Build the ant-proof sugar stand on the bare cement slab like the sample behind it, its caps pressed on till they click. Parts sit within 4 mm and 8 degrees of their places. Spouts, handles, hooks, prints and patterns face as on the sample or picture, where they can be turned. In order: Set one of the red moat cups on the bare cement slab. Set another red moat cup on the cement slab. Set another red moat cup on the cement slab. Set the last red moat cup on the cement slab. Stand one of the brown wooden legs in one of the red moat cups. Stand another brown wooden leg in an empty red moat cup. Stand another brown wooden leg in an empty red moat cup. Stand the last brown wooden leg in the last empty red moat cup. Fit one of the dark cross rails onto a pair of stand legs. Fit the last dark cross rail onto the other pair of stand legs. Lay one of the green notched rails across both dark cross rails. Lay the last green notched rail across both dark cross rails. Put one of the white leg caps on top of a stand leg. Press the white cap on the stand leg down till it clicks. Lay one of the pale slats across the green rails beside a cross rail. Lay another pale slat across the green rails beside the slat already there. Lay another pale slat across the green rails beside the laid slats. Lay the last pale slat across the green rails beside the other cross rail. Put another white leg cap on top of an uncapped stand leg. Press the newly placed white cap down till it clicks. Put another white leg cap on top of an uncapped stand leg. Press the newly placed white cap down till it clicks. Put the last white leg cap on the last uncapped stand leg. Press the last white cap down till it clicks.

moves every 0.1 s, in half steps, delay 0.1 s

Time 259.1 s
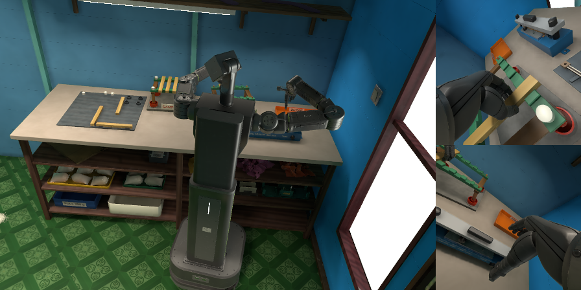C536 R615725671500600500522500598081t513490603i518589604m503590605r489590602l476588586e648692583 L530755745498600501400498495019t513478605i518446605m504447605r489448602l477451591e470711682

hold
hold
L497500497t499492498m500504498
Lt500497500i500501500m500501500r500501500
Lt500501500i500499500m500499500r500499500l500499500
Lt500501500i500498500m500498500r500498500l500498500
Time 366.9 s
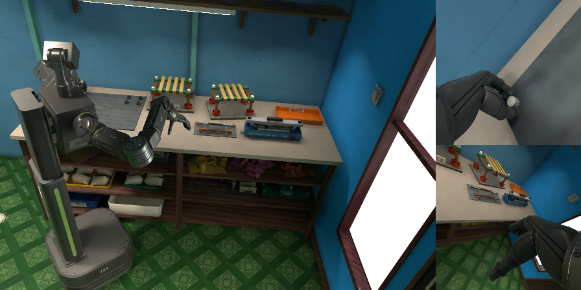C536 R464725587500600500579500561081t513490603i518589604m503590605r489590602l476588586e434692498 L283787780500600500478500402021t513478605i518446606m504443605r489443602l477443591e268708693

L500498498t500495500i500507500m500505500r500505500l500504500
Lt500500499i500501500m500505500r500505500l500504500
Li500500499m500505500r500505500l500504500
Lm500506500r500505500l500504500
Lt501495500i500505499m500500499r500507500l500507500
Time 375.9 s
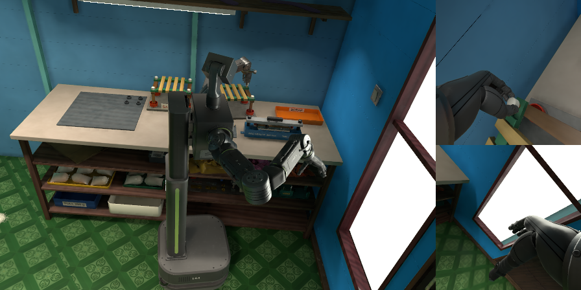C536 R613725519500600500599500513081t513490603i518589604m503590605r489590602l476588586e542692458 L572750784501600499461500408015t512477605i518450606m504448606r489456602l477455592e508710710

L497518499
L498514496
L498508496
hold
hold
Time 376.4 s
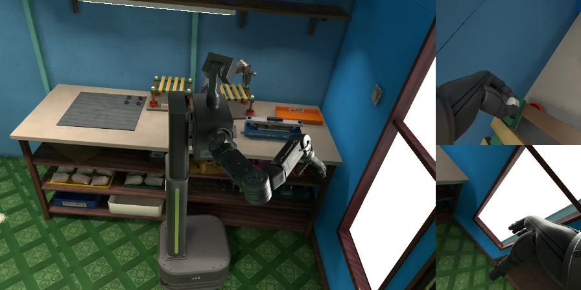C536 R613725519500600500599500513081t513490603i518589604m503590605r489590602l476588586e542692458 L572753784501600500461500408015t512477605i518450606m504448606r489456602l477455592e507711710

Lt502492498i500507498
Lt502491497
Lt501493498i500506498
Lt500498500i499502500m500501500
L499502498t500501501i499500500m500499500r500499500l500499500
L499500498t500502500i499499500r500498500l500498500
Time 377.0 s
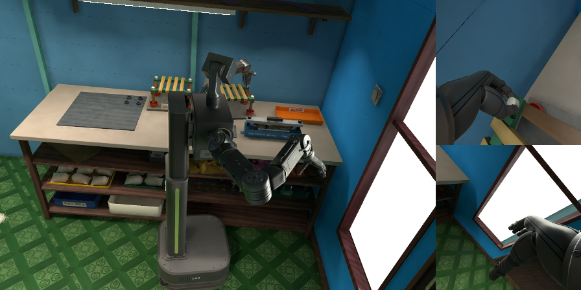C536 R613725519500600500599500513081t513490603i518589604m503590605r489590602l476588586e542692458 L572753784501600500461500408016t512477605i518450606m504448606r489456602l477455592e507711710

L497498499t500502500i500498500m500497500r500497500l500497500
L494484496501500502500t500503500i500497500m500497500r500497500l500497500
L492470493t500505500i500493499m500494500r500493500l500494500
L487470480501500502500t500503500i500492499m500494500r500488500l499489500
L485482467t500501499r500491500l499489500
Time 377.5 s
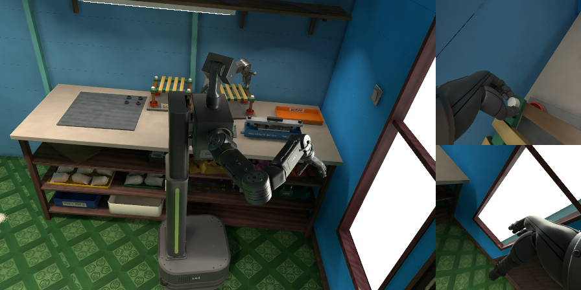C536 R613725519500600500599500513081t513490603i518589604m503590605r489590602l476588586e542692458 L571752783501600500461500408023t512481605i518446606m504444606r489452602l477451591e507710710

L487496466i500497500r500491500l500491500
L491506478
L495516489t500499500r500497500
L496524497
L498528501
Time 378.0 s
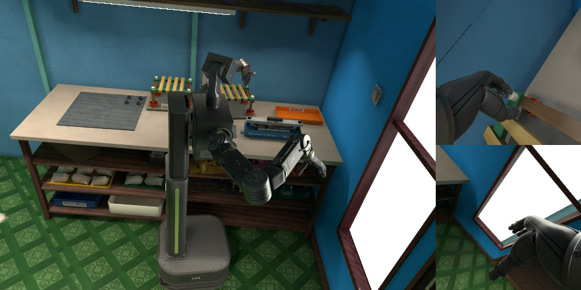C536 R613725519500600500599500513081t513490603i518589604m503590605r489590602l476588586e542692458 L569751779500600500461501408029t512482604i518440605m504440605r489440602l477439592e500706710

L497534504
L498534505
Lm499499501
hold
hold
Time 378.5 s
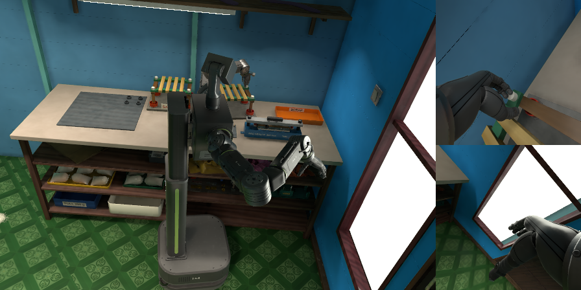C536 R613725518500600500599500513081t513490603i518589604m503590605r489590602l476588586e542692458 L569751779502600502461503408027t512481605i518441605m504441604r489440602l477438592e500706710

L498520501i500498501m499498502
L499506498m499497502
L499496498i501497501
L501488502m500497502
L504486516i501498501
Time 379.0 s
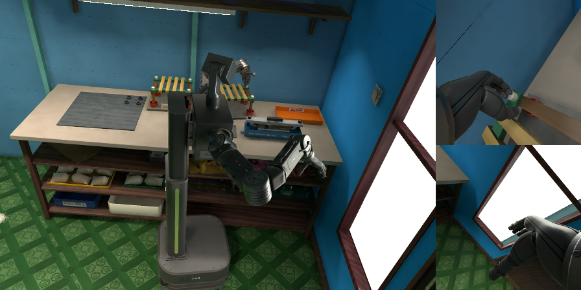C536 R613725519500600500599500513081t513490603i518589604m503590605r489590602l476588586e542692458 L569751779501600501461501408028t512481605i518440605m503441605r489440602l477438592e500706710

L508492529i500500501
L508510525i500501500m500501499
L505530515
L501528506
hold
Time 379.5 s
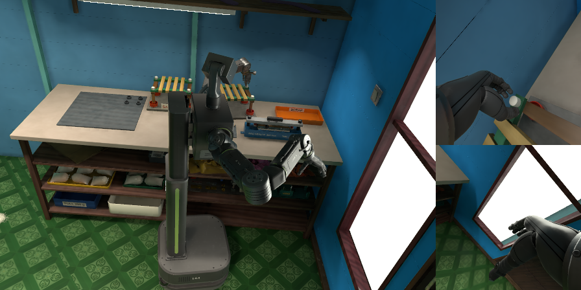C536 R613725519500600500599500513081t513490603i518589604m503590605r489590602l476588586e542692458 L571753783500600500461500408029t512481605i518440606m503440606r489440602l477438592e507711710

hold
hold
hold
Lt500495500i500506500m500505500r500505500l500505500
hold
Lt500495500i500506500m500505500r500505500l500505500
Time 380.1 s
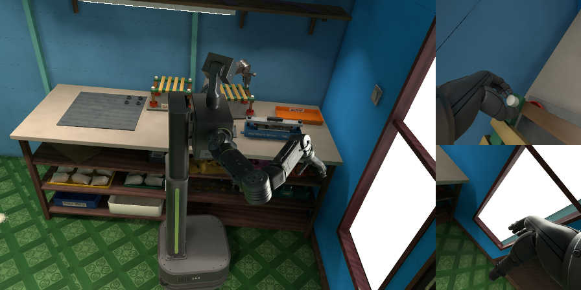C536 R613725519500600500599500513081t513490603i518589604m503590605r489590602l476588586e542692458 L571754783500600500461500408024t512479605i518442606m503442605r489442602l477441592e507711710

Lt500495500i500507500m500506500r500505500l500505500
Lt500496500i499502500m500505500r500505500l500505500
Lt501500500m500506500r500505500l500505500
Lt500497499i499505499m500501499r500507500l500506500
Lt501492498i500508498m501501499l500505500
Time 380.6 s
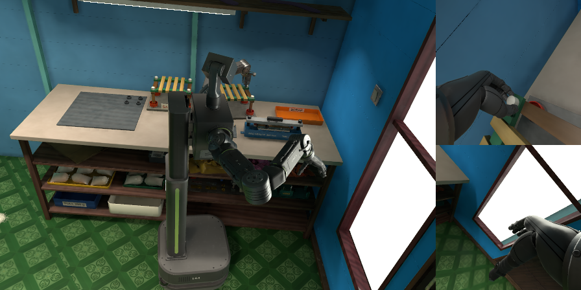C536 R613725519500600500599500513081t513490603i518589604m503590605r489590602l476588586e542692458 L571754783500600500461500408017t513476605i517446606m503448606r489450602l477448592e507711710

Lt500491498i500507498l500504500
hold
L496496497m500502499
L498492496
L499490498
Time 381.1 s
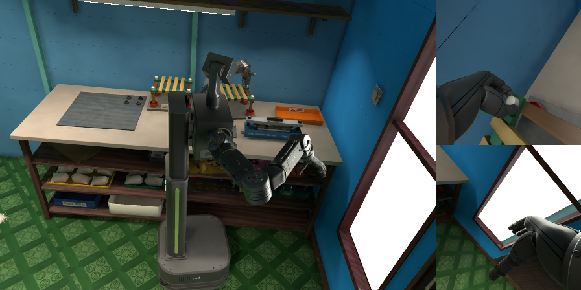C536 R613725519500600500599500513081t513490603i518589604m503590605r489590602l476588586e542692458 L571754783500600500461500408015t512476605i518448606m504448605r489454602l477453592e507711710

hold
Lt501491497
hold
L496496497
hold
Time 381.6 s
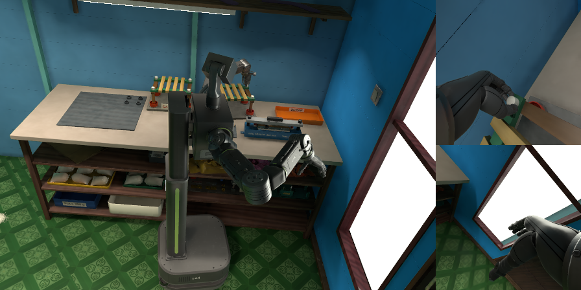C536 R613725519500600500599500513081t513490603i518589604m503590605r489590602l476588586e542692458 L571753783500600500461500408015t512475604i518448606m503448605r489454602l477453592e507711710

Lt501491498
L498500496
L498504496i500507498
L498504496t502490498
Lm500503499
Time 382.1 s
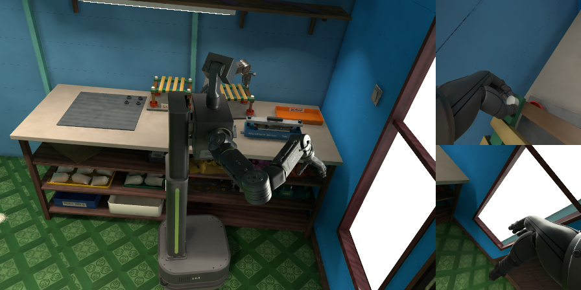C536 R613725519500600500599500513081t513490603i518589604m503590605r489590602l476588586e542692458 L571754783500600500461500408015t512475604i518448606m503448605r489454602l477453592e506711710

Li499507498
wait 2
L499500498t501495499i500504499m500501500
Lt500501500i501500500m501500500
Li500499500m500499500r500499500l500499500
L497498499t500502500i500498500m500498500r500498500l500498500
L497492499t500502500i500498500m500497500r500497500l500497500
L497484499t500503500i500497500m500497500r500496500l500496500
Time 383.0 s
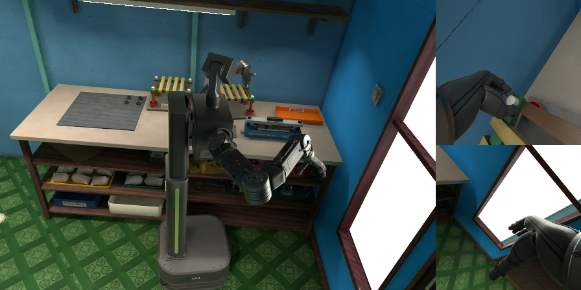C536 R613725519500600500599500513081t513490603i518589604m503590605r489590602l476588586e542692458 L571754783500600500461500408019t512477605i519445606m503446606r489453602l477451592e507711710

L498468496t500507500i500492500m500492500r500489500l500491500
L498454496t500511500i499488500m500488500r500485500l499484501
L497440495t501515500i499484499m500485500r500482500l499479500
L495428491t501517500i499483499m500483500r500479500l499480499
L485424470t500519499i500482499m500482499r500482501l500481496
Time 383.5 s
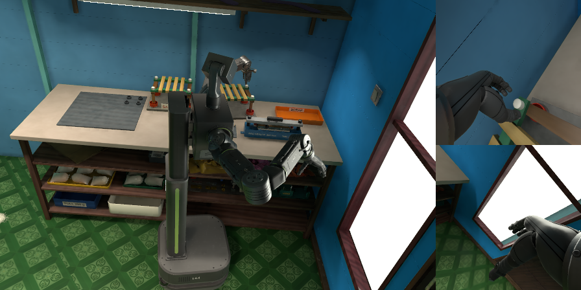C536 R613725519500600500599500513081t513490603i518589604m503590605r489590602l476588586e542692458 L571746783500600500461500408046t512490605i518431606m503432606r489435602l476432593e507710710

L471426443t500518498i500485499m500481499r500479500l501485495
L459438415r500487499
L450452397i500494499m500493500r500490499l501494497e389420485
L452468397
L456478408l500498499
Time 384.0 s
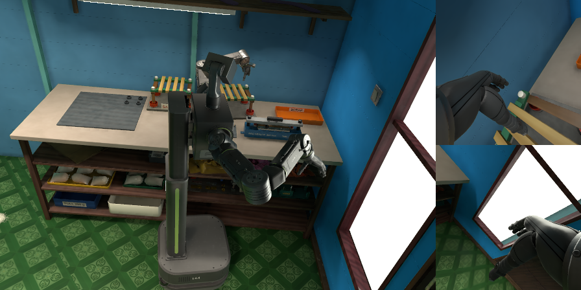C536 R613725519500600500599500513081t513490603i518589604m503590605r489590602l476588586e542692458 L563732767500600501461502408081t513510603i518411604m503410605r489410602l477413586e488695708

L465484426
L473488442
L482492464
hold
hold
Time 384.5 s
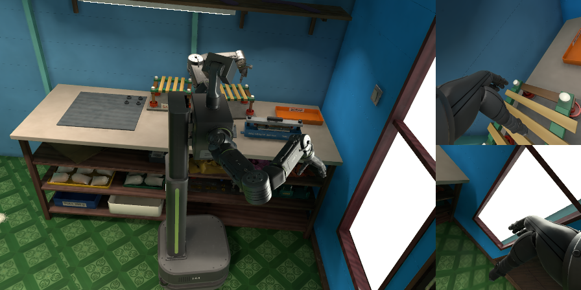C536 R613725519500600500599500513081t513490603i518589604m503590605r489590602l476588586e542692458 L558730756500600500461501408081t513510603i518411604m503410605r489410602l477412586e479689705

L498498496
hold
hold
hold
hold
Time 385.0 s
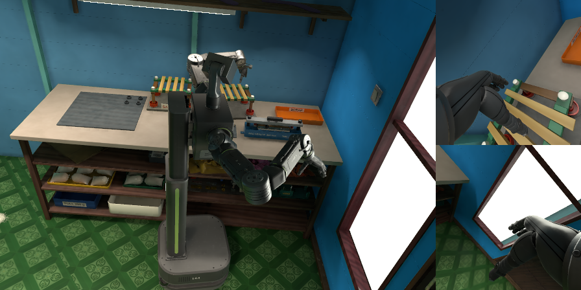C536 R613725519500600500599500513081t513490603i518589604m503590605r489590602l476588586e542692458 L558730756500600500461500408081t513510603i518411604m503410605r489410602l477412586e479689705

hold
hold
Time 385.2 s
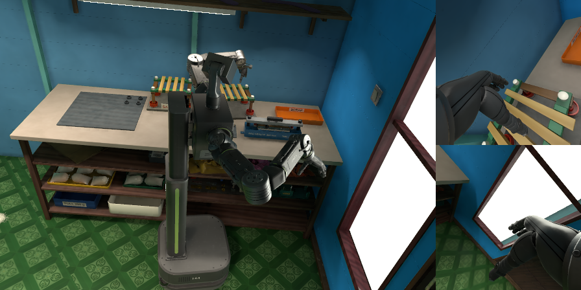C536 R613725519500600500599500513081t513490603i518589604m503590605r489590602l476588586e542692458 L558730756500600500461500408081t513510603i518411604m503410605r489410602l477412586e479689705

hold
hold
hold
hold
hold
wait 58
done
